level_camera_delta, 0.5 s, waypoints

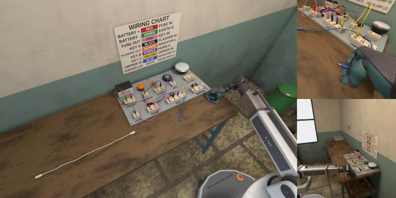R 424 844 681, -21 91 -35, -74 8 67, 5, tips 18 31 104, 18 64 104, 6 36 87, -9 32 78, -18 32 70. Base. Camera 841, -2 76 65, 100 3 0

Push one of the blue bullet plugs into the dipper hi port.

R501509498500496500495t500505499i500497500m500500499r500499499l500500501
